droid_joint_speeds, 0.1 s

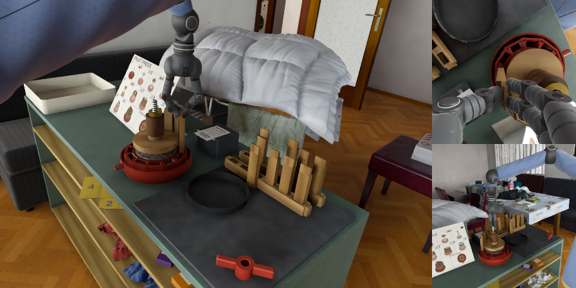R joints 115 3 -111 88 -70 27 29, 752 166 213, -3 2 -100, -83 55 4, 2, tips 0 -13 176, 15 11 177, -15 12 177. Torso joints 603. Base. Camera 229 -636 600, 57 68 -47, 78 -62 6

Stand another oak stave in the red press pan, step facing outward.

[-0.01, 0.00, 0.00, 0.00, 0.00, -0.01, 0.00, 1.00, 0.000, 0.000, 0.000, 0.000, 0.000, 0.000, 0.000, 0.000, 0.000, 0.000, 0.000, 0.000, 0.00]
